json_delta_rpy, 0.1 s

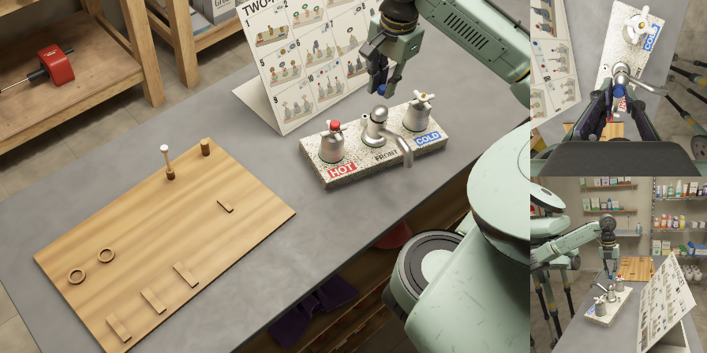R 525 -303 183, 0 1 -100, -99 13 0, 19. Base. Camera 172 435 943, 40 -44 -80, -75 -66 -1

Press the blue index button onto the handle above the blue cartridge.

{"arm": {"position": {"x": -11.9, "y": -19.7, "z": -1.2}, "grip": 0.09}}
